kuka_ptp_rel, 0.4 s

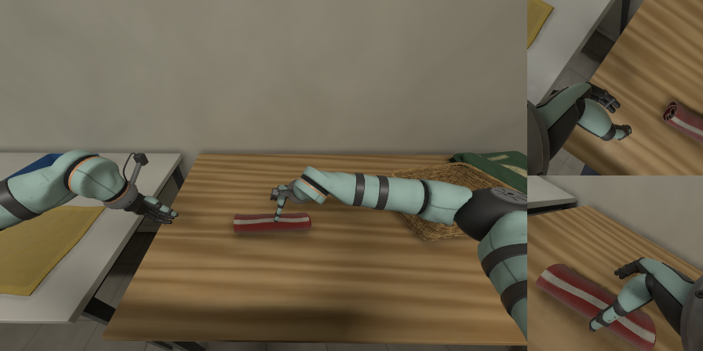R joints 83 50 -76 103 -141 65 -111, 548 -36 98, -12 37 -92, 99 4 -11, 81, tips 12 -11 103, 18 87 105, 3 90 105. L joints 56 84 -42 116 -111 87 -82, 471 248 154, 0 -78 -63, -29 -60 74, 35, tips 13 -15 104, 17 -63 105, 3 -63 105. Torso joints 211. Base. Head 0 30. Camera 172 1 543, 77 0 -64, 0 -100 0

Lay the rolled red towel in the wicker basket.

R: PTP_REL {A1 -4.39, A2 -2.49, A3 -1.61, A4 -0.75, A5 -9.30, A6 -3.36, A7 4.99}
L: PTP_REL {A1 -0.95, A2 1.84, A3 0.75, A4 2.25, A5 -0.29, A6 -1.28, A7 0.13}
L: GRIP(35.5)
